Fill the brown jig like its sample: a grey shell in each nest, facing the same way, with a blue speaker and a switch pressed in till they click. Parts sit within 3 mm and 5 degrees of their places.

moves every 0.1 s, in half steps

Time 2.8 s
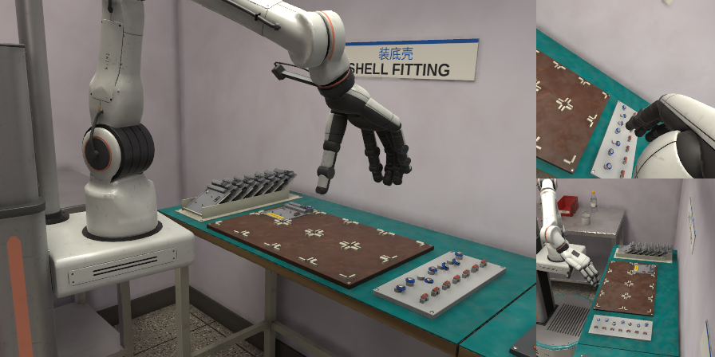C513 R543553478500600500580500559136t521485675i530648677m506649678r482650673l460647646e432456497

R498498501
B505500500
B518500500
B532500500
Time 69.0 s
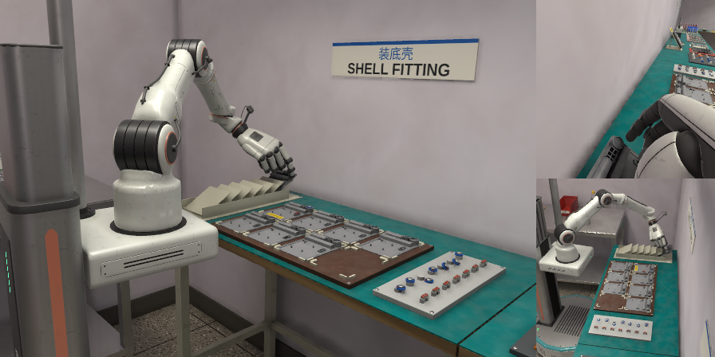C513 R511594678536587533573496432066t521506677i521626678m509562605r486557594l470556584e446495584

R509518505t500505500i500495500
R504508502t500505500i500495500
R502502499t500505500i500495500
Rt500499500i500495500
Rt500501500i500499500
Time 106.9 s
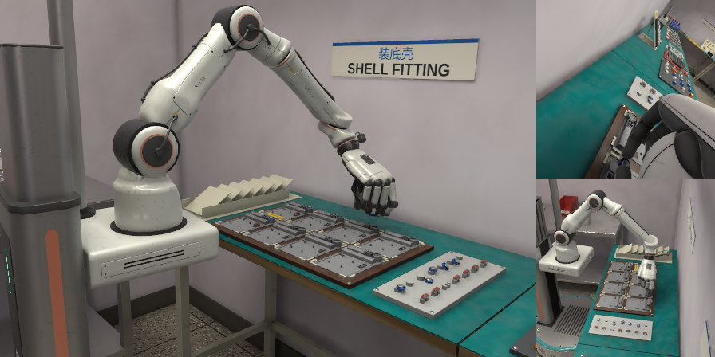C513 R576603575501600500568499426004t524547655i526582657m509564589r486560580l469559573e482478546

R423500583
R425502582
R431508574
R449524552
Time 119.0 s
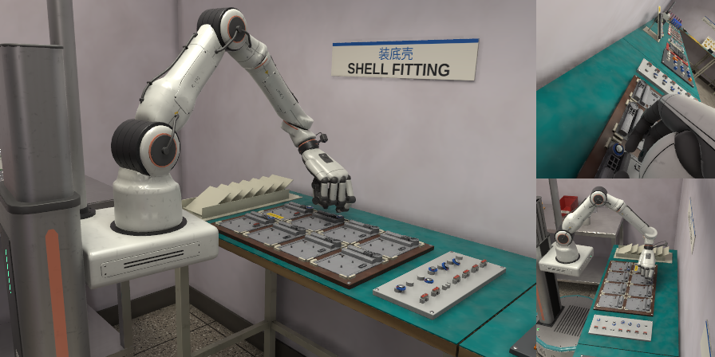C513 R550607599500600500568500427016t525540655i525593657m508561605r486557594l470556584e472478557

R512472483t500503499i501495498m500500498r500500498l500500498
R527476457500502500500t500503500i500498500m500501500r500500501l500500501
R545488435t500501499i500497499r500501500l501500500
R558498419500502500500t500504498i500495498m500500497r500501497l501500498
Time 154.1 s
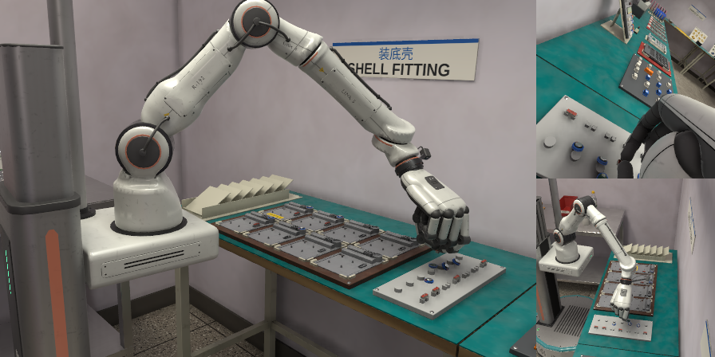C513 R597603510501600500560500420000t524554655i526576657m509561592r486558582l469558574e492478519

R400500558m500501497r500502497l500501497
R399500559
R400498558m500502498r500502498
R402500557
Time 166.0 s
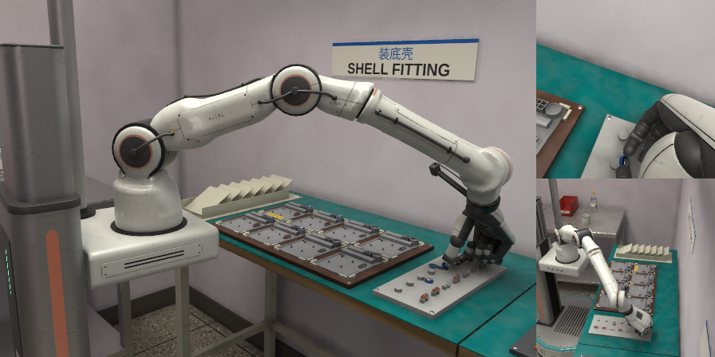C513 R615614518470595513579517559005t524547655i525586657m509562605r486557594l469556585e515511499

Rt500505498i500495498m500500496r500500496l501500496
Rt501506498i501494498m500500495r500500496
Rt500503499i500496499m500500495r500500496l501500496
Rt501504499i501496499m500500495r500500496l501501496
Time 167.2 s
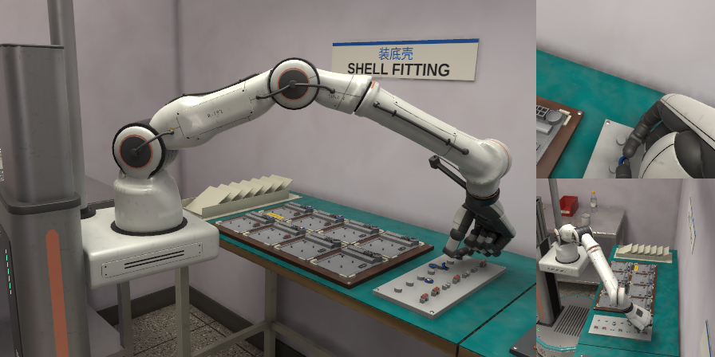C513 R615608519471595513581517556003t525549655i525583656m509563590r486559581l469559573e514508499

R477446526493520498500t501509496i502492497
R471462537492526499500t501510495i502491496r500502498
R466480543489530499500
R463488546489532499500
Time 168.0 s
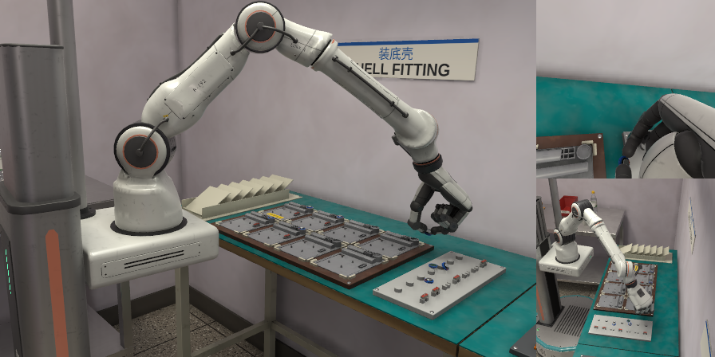C513 R601601536479597511597520512003t525549655i526583657m509564589r486561579l469559572e495480513

R466498543489530499500
R469498541490528498500
R469498541490528498500
R469496541489528499500
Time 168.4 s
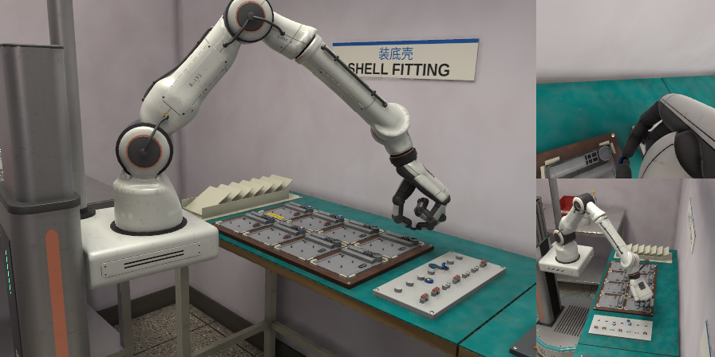C513 R595601544483598509598518492003t525549655i526583657m509564589r486561579l469559572e489475520

R467498542489530499500
R466498543489532499500
R465498546489532499500
R467498545486532499500
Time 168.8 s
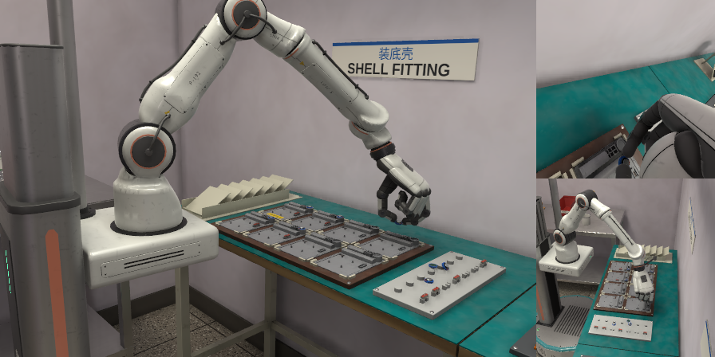C513 R587601554486599505593515465003t525549655i526583657m509564589r486561579l469559572e484473528

R467498545486534499500
R465498546489534499500
R464500545489534499500
R466502543489534499500
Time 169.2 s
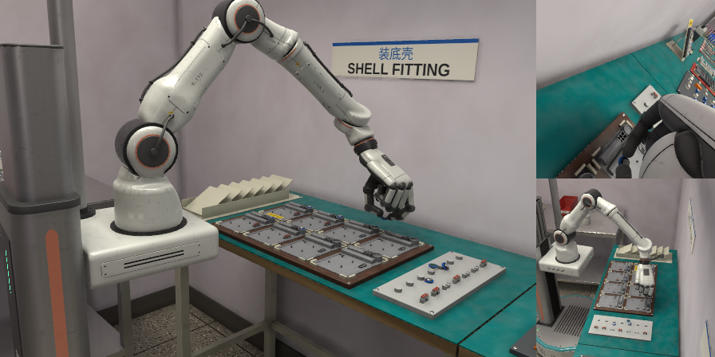C513 R580601564489599500581509442003t525549655i526583657m509564589r486561579l469559572e483475536

R467504542489532499500
R470510540490528500500
R476520530493522501500
R487528516496512501500
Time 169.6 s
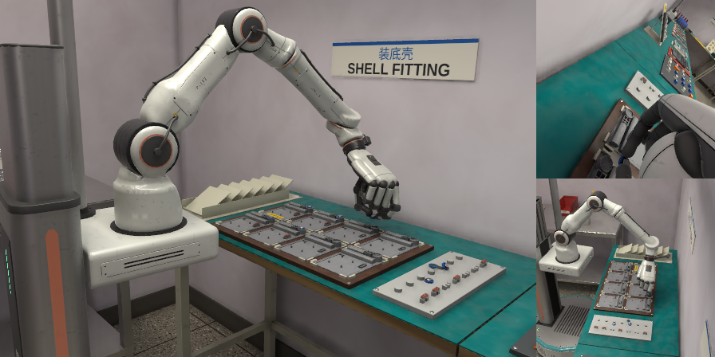C513 R575603571490599496569504428003t525549655i526583657m509564589r486561579l469559572e484479545

R494524505498506501500
hold
hold
hold
hold
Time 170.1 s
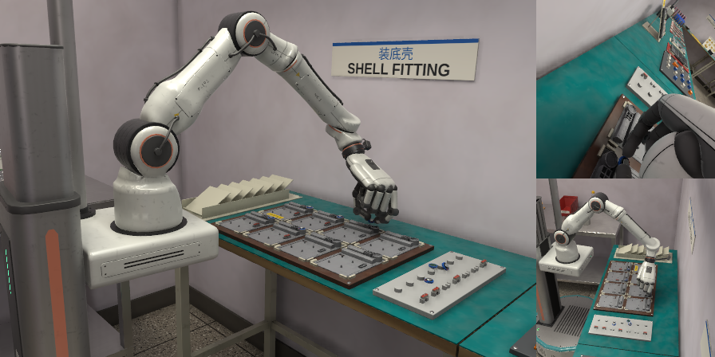C513 R574606571489599495567504426003t525549655i526583657m509564589r486561579l469559572e485481547

hold
R500500497
hold
hold
hold
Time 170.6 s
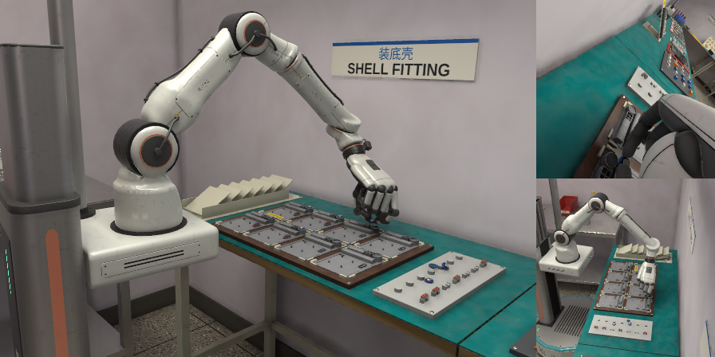C513 R574607571489599495567504426003t525549655i526583657m509564589r486561579l469559572e486481546

R508506504
R515514509
R512516506
R504514502500500497500
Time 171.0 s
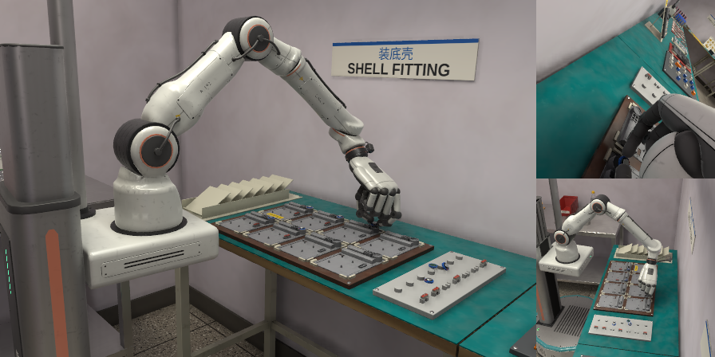C513 R577609572489599495567504426003t525549655i526583657m509564589r486561579l469559572e488484548

hold
R500500500
hold
Ri501492496
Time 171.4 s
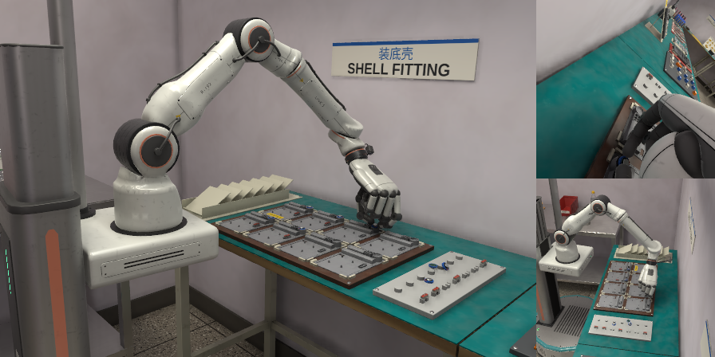C513 R577610573490599495567503426003t525549655i526583657m509564589r486561579l469559572e488485548

Rt501508496i501494497
Rt500503499i500498499
R499496498t500499500i500501500
Rt500498500
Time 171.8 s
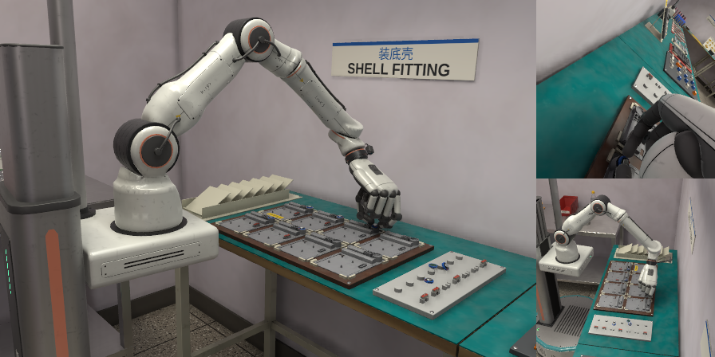C513 R577610573490599495567503426003t525549655i526583657m509564589r486561579l469559572e488485548

R497496500t500497500i500502500
R494490502t500496500i500504500m500500502r500499501l500499501
R489482509502500499500t500492500i499509500m500499508r500498506l501498505
R478486518504500489500t500494500m500499508r500498505l501496506
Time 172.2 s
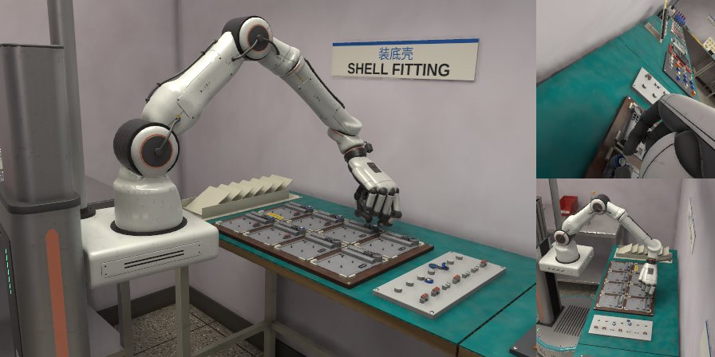C513 R576608574491599496567503426010t525544655i526588657m509563592r486560581l469558573e487483548

R472498523508500481500i499505500m500500509r500498509l501498508
R477506516509500485500i499501500m500500508r500499506l500499504
R491512505503500495500m500499507r500500505l501500503
R499520498r500500503l501500502
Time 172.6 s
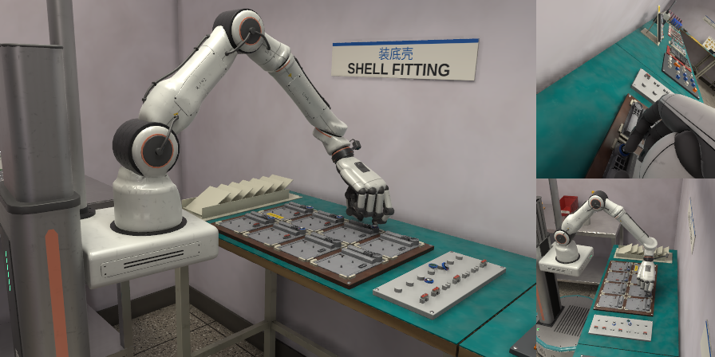C513 R572609577500600500567500426016t524540655i524593657m509562603r486558590l469556580e483480548

R500528500r500500503l501500502
R499536498m500500501r500500503l500500503
R496540498i499503503r500499502
R495520497i499504505l500500502
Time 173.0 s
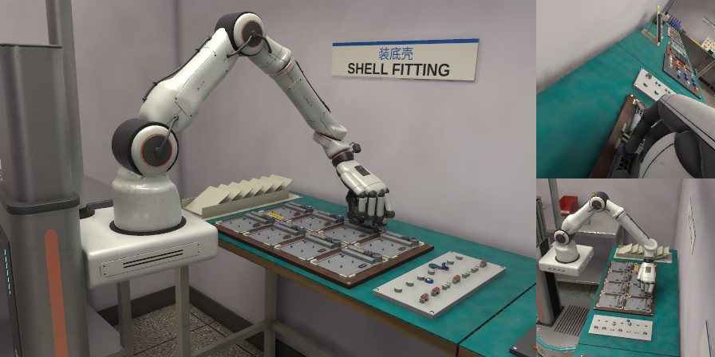C513 R573611577502600500567499426014t524540654i525590652m509562605r486558593l469555584e484482549

R492496496i499505506
R487480490i498505507
R486472486i498505505
R491478489i499502501
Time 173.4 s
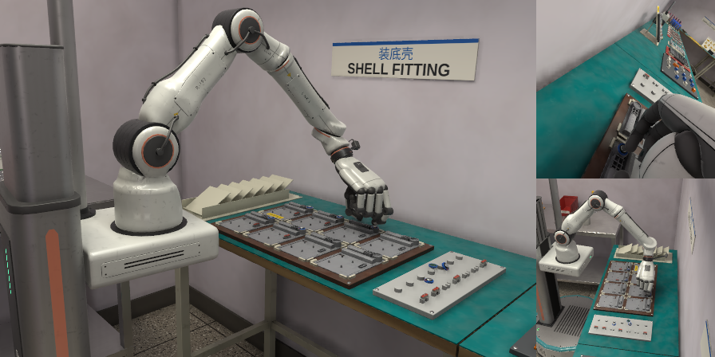C513 R572608576500600500568500426017t524540655i524595659m509562605r486557594l469555585e481479547

Ri501498498
R499498498i501497497
hold
R497496497t500502500i500495499
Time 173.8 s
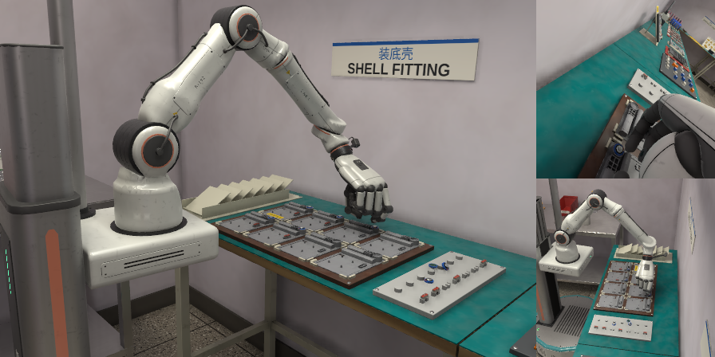C513 R571607576500600500568500426016t524540655i524593657m509562605r486557594l469555585e481478547

R501484492t500500499i500498499
R505474481t500503498i501496498m500500498r500501498l501500498
R516478453500502500500t500503500i500498500m500500501r499500500l501500500
R526490427t500502500i500497500m499500500
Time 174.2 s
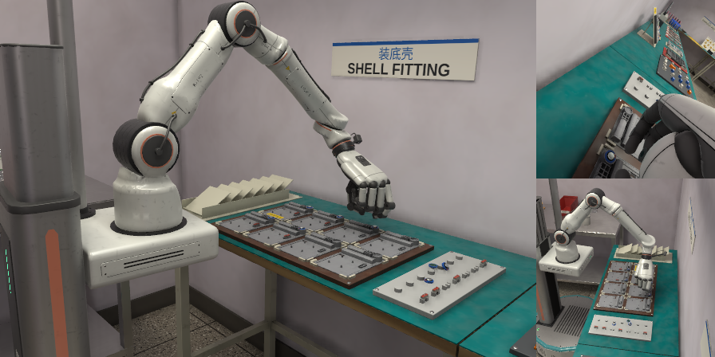C513 R573603571500600500567500426012t525542654i525589656m509562604r486557592l470555583e480476544

R532498409500504500500t500500501i500499501m500500501r500500501l500500501
R536498401t500500499i500499500
R534496400500502500500t500504498i501495498m500500498r500501498l500500498
R535498397499504498500t500501500i500499500m500500501r500500501l501500500
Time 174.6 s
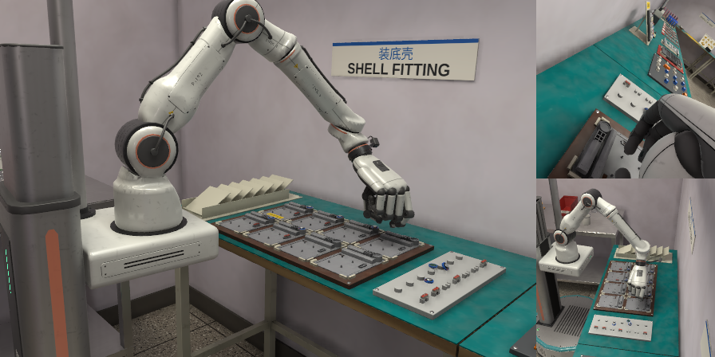C513 R580603551499600500566501425009t525544654i525588656m509561605r486557593l470555584e483474535

R534498400499504498500i500501500r500500501l500500501
R534498400499504498500
R536498401t500500501
R536498401499504498500
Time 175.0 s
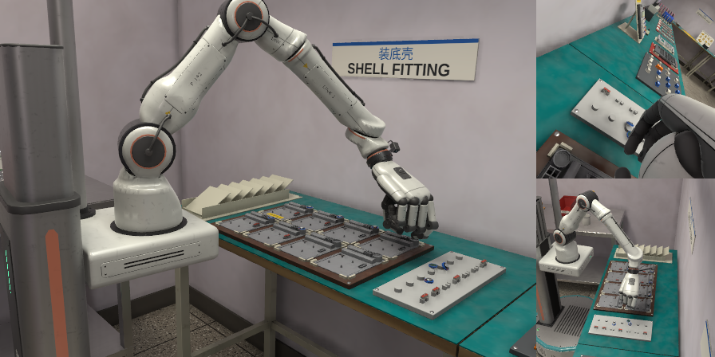C513 R589603529499600501564501423009t525544654i525589656m509561606r486557594l469555585e486474527

R534498400
R534498400499504498500l501500500
R536498398
R536498401499504498500
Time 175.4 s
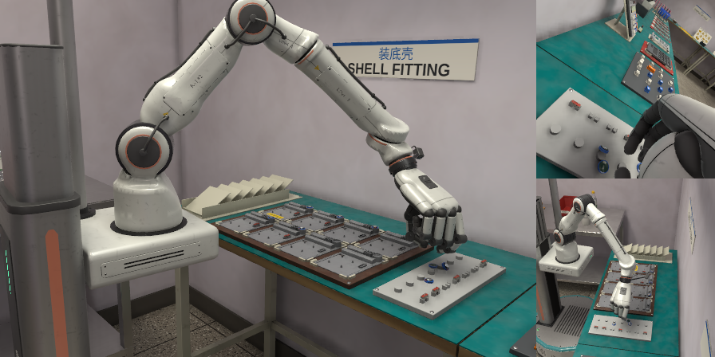C513 R597603508499600501562501422009t525545655i525589656m509561606r486557594l470555585e491476518

R530506414
R526514427497502497500
R515524455497502497500
R505526481
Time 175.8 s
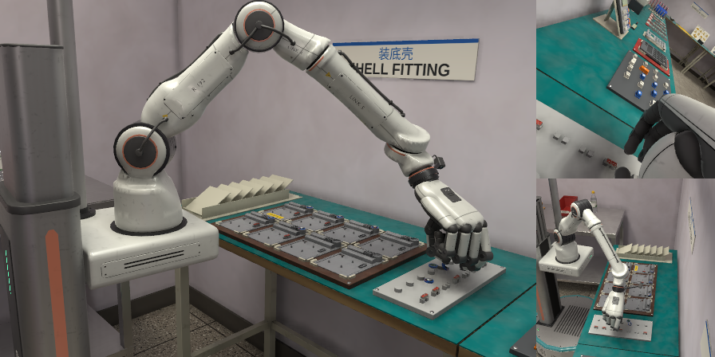C513 R603606492499600501561501420009t525545655i525589656m509561606r486557594l470555585e495480512

R500518497
hold
hold
hold
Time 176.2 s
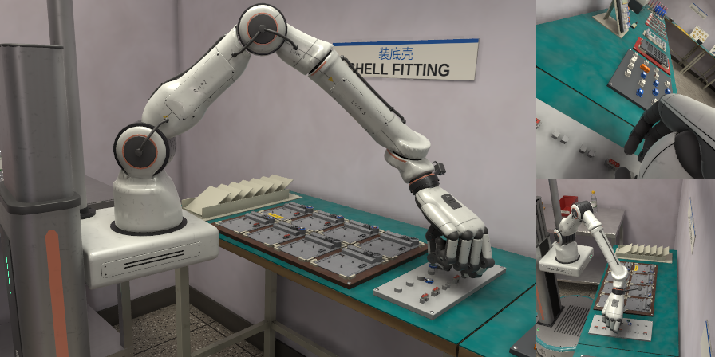C513 R603609491500600500560500420009t525545655i525589656m509561606r486557594l470555585e497481512

hold
hold
R497498503
hold
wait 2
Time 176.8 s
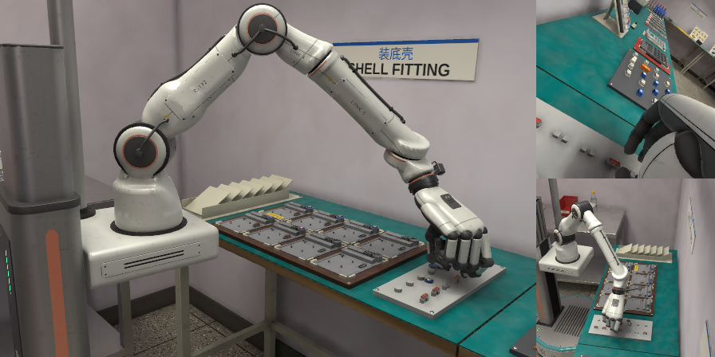C513 R603609492500600500560500420009t525545655i525589656m509561606r486557594l470555585e497481512

R504506502t500505500i500496501
R509514505501502502500
R508516504i501495500
R505510503t500503500i501494500
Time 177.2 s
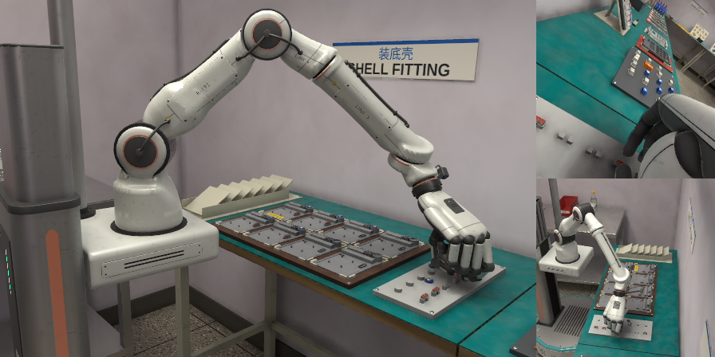C513 R605612492499600501560501420002t525549655i526585657m509561606r486557594l470555585e499484513

Ri501494500
R500498500t500503500i500495500
R499496498t499503500i500494500
Rt499504500i500494500
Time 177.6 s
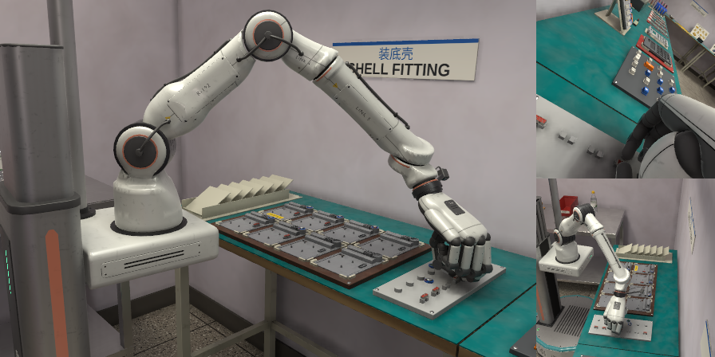C513 R605612493499600501560501420000t524552655i526579657m509561606r486557594l470555585e499484513

Rt500504500
Rt500505499
Rt501503498i501496497m500501499r500500499l500500499
Rt502510494i503489493m500500496r500500496l500500497
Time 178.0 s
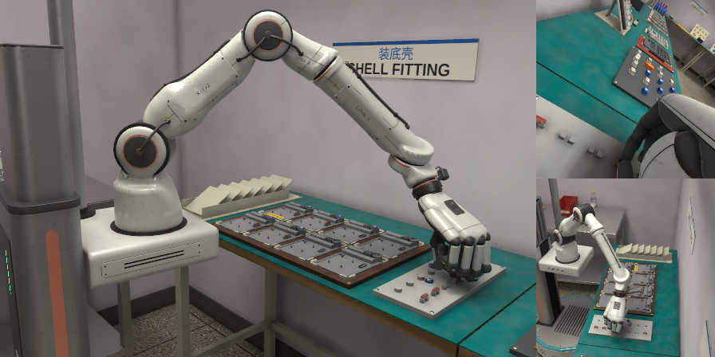C513 R605612493499600501560501420000t524554655i526576658m509562605r486557594l470555584e499484513

Rt503516490i504482488m500499495l501500496
Rt503518489i504481487m500500495r500500496l501501496
R497496500t503519489i503480487m500500495r500500496l501501496
R497484500m500500495r500500496l501501496
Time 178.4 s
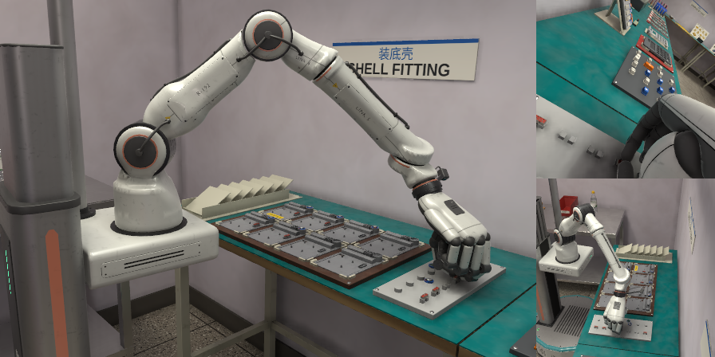C513 R605612493499600501560501420000t523554655i526576658m509562598r486557588l470556579e499484513

R497472503m500500496r500501496
R490458516m500500496r500501496l500501497
R480454532m500500496r499501496l500501497
R467464558m500500496r499501496l500501497
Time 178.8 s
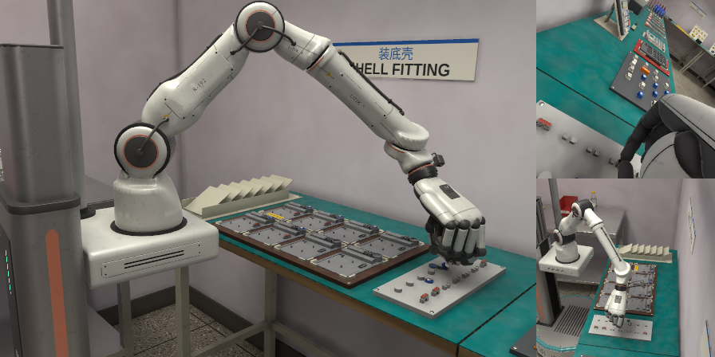C513 R602603497500600501560501420000t523554655i526576658m509561593r486558583l470558575e495480514

R455484578500502500500
R448498591m500501497r500501497l500501498
R448500591498502501500
R450500590m500502498r500502498
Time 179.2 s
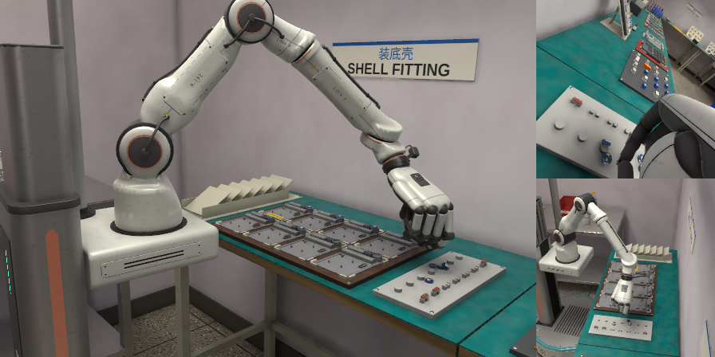C513 R592603516500600499558499419000t523554655i526576658m509562590r486559580l469559573e489475522

R447500593501502502500
R448500591
R450500590501502502500
R450500590
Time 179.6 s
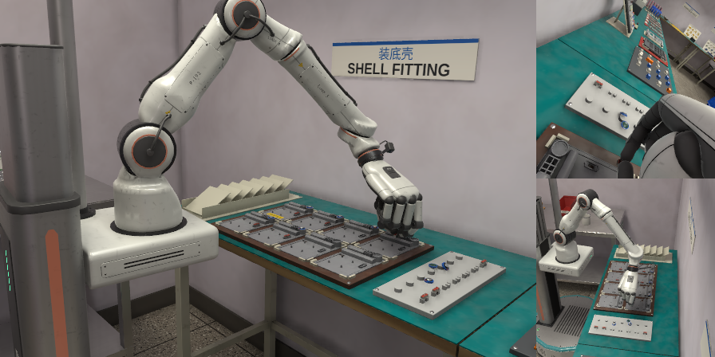C513 R581603536501600499557499418000t523554655i526576658m509564589r486560580l469559573e484473530

R447498593501502502500
R447500593
R448502589501502502500
R457514577
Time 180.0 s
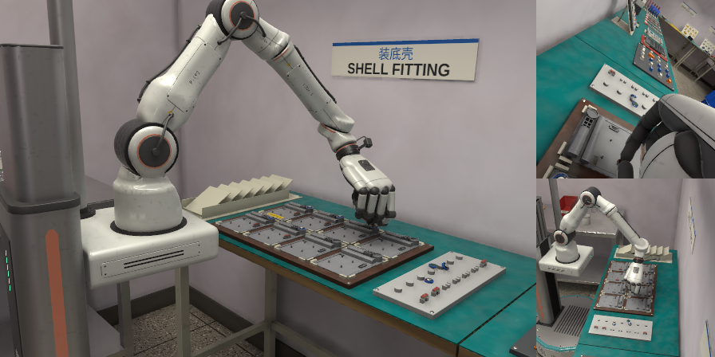C513 R570603555501600499556499417000t523554655i526576658m509564589r486560580l469559573e479473538

R464528563
R478536536
R490534513
R498520501
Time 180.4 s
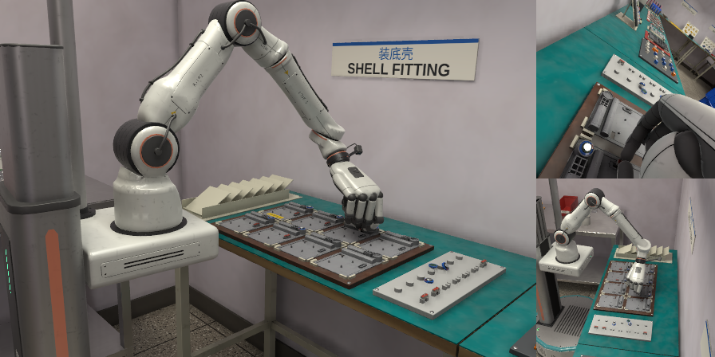C513 R566610562500600499556499417000t523554655i526576658m509564589r486560580l469559573e480476543

R499506498503500500500
hold
hold
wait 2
R500498497
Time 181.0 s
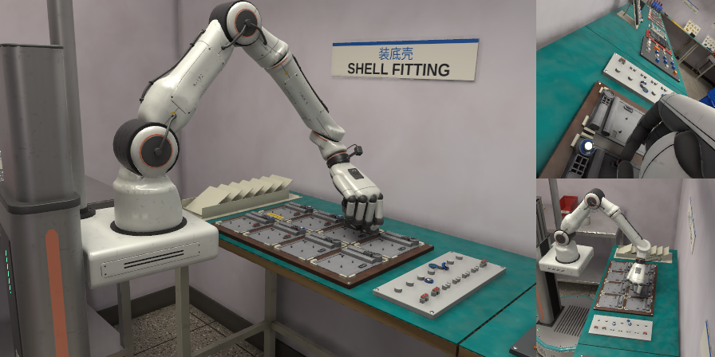C513 R566611562500600500556500417000t523554655i526576658m509564589r486560580l469559573e481476543

hold
R500500497
hold
hold
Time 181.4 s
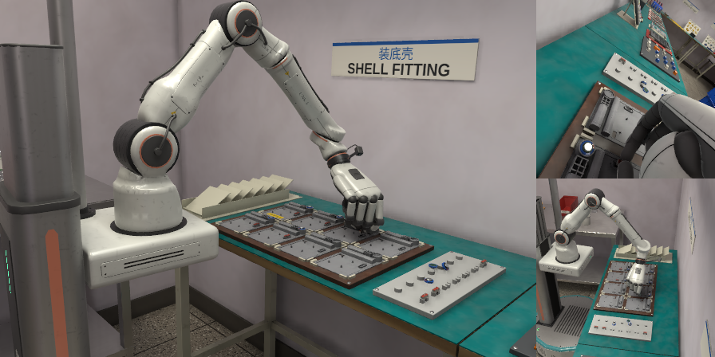C513 R566611562500600500556500417000t523554655i526576658m509564589r486560580l469559573e481476543

hold
R500506500
R502512499
R502514499500498500500
R500508500
